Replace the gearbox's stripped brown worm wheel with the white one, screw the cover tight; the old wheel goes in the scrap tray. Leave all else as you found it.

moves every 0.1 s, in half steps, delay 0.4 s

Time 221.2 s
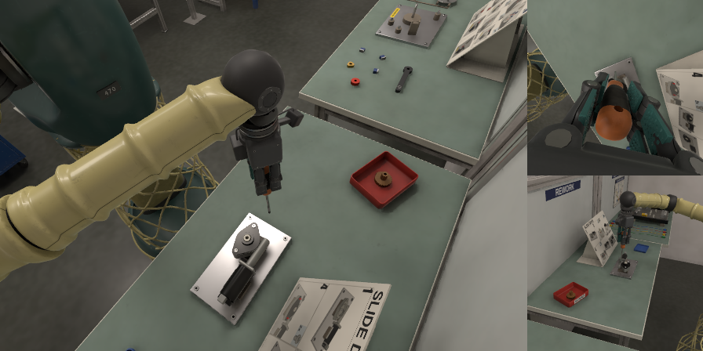C556 R497629336500600500545500411030e393590280

R530550528498402500500e529526519
R525562521500400500500e526536517
R519568518500402500500e516534511
R514566513500418500500
R510552510500442500500
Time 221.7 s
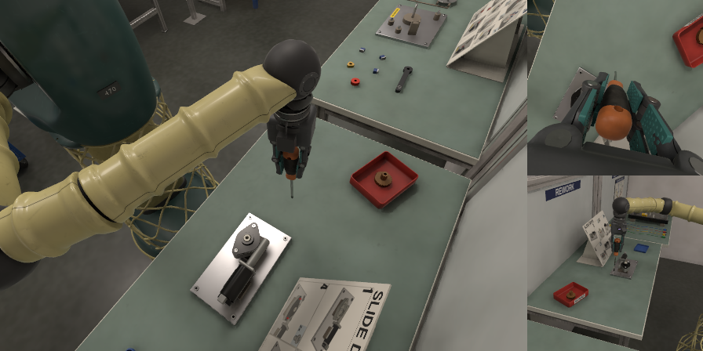C556 R510637347500600500599500487030e406595288

R507534505500466500500
R502518502500486498507
R498506502
hold
R498500502
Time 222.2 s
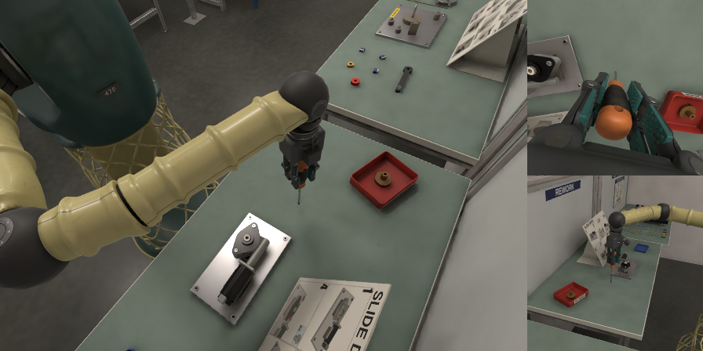C556 R514653350500600500586501551030e409602291

R497500506
R491502519
R482506533e504508503
R473516548e505518505
R467524559e505520505
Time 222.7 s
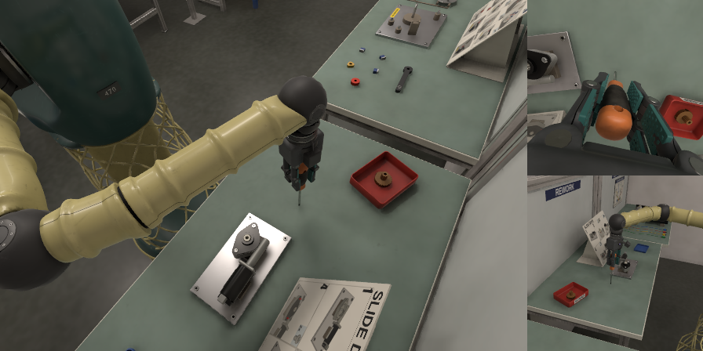C556 R513654350500600500585500552031e409602290

R467536561e505520505
R466544557e507528507
R466548553e508530510
R469550551e505530507
R472554546e507534509
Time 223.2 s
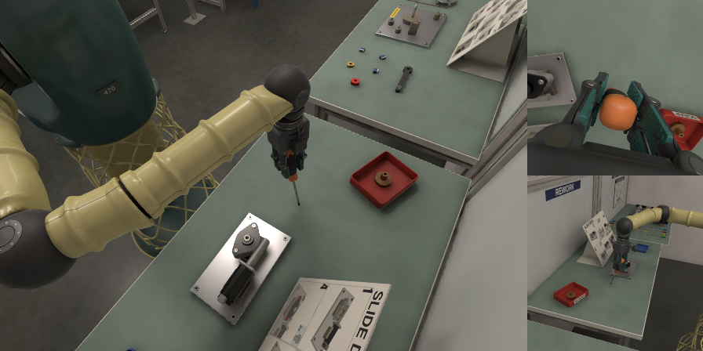C556 R506658364501600499585500552031e410605291

R475558540e505536509
R480562533e506536511
R485564528e503536509
R489558518e503532509
R494544513500500500500e501526506
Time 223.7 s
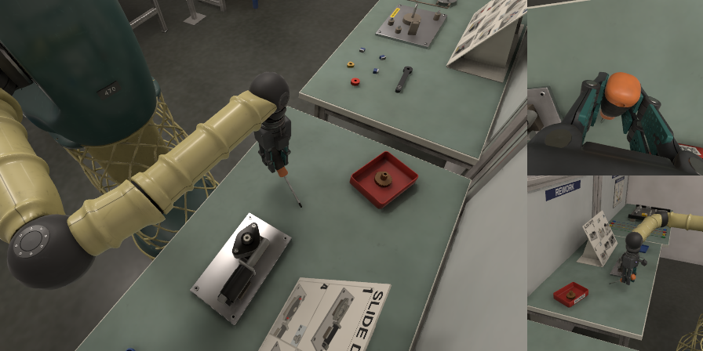C556 R497673377500600499585500552031e411614293

R497530508
R497516504
hold
R500502500
hold
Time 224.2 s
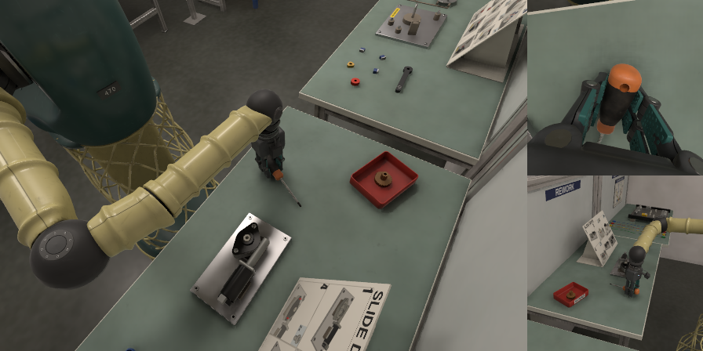C556 R495687382500600499585500552031e411622295

hold
R500500500500500500510
R500500500500500500505
hold
hold
hold
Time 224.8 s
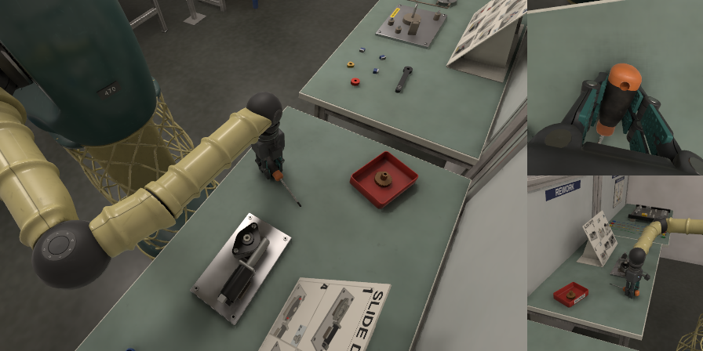C556 R494687382500600499585500552030e411622295

hold
R500500500500500500513
R500496500
R500488500
R498466502
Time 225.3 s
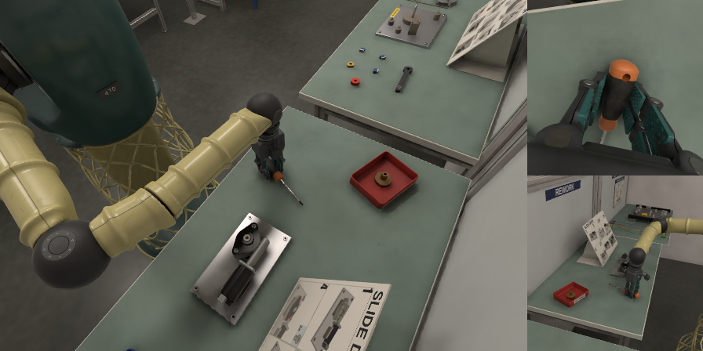C556 R495687382500600499585500552036e411622295

R498442502501500496500e495476491
R494418501498500486500e485466481
R486404502499500473528
R471400503497500461500
R459408503496500453540e443464456
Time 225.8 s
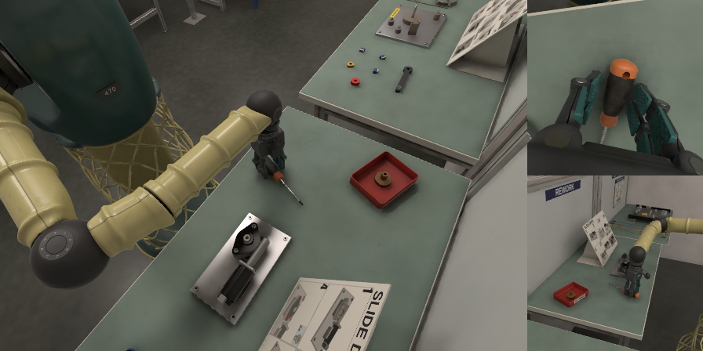C556 R494682382501600499585500552049e411619294

R446418505497500449526e433478454
R434434505496500453500e431492455
R444454505498500463500e445498468
R461474503498500475500e463502479
R481488503498500487500
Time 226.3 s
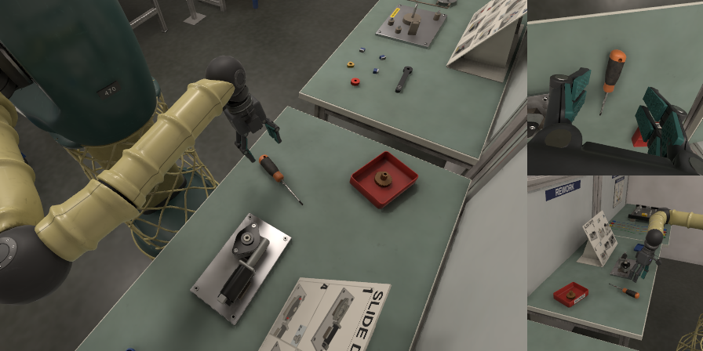C556 R487656382535594497580472552090e398608283

hold
hold
hold
hold
hold
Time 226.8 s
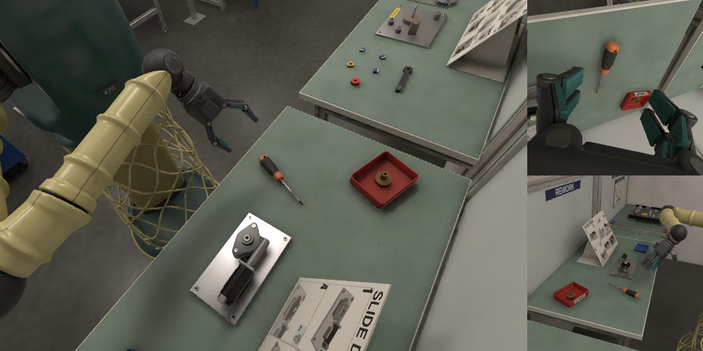C556 R476647383558581495570453553091e389608278

hold
hold
hold
hold
hold
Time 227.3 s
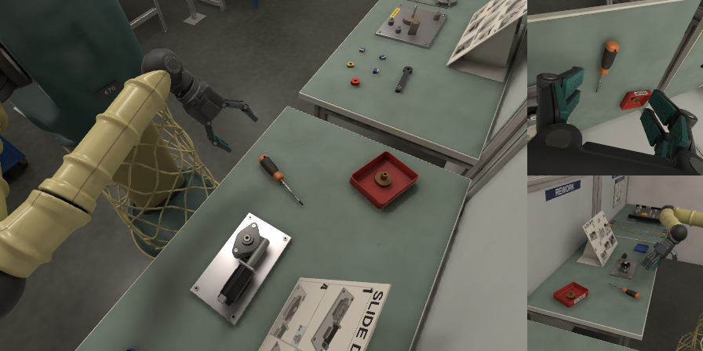C556 R476647383558582495571453553091e389608278

hold
hold
hold
hold
hold
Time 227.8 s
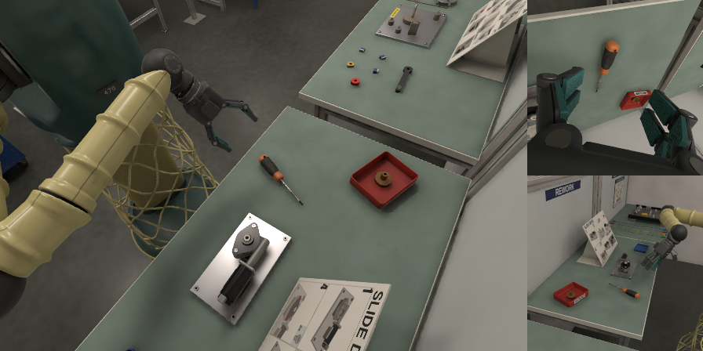C556 R476647383558582495571453553091e389608278

done
